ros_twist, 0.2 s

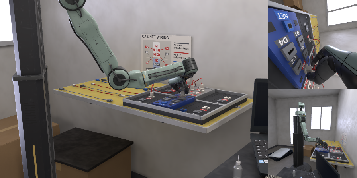R 636 192 78, 52 47 -72, -62 78 6, 14, tips 19 33 148, 20 80 150, 8 52 90, -13 48 79. Base. Camera 111 -1481 531, 15 96 -24, 99 -16 -2

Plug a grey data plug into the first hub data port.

twist: {linear: {x: -0.038, y: -0.035, z: 0.068}, angular: {x: 0.00, y: 0.00, z: 0.00}}
gripper: {position: 0.019}
thumb: {thumb_x: 0.000, thumb_y: -0.010, thumb_z: 0.000}
index: {index_x: -0.002, index_y: 0.011, index_z: 0.000}
middle: {middle_x: 0.000, middle_y: 0.000, middle_z: 0.000}
ring: {ring_x: 0.000, ring_y: 0.000, ring_z: 0.000}
cmd_vel: {linear: {x: 0.000, y: 0.000}, angular: {z: 0.00}}
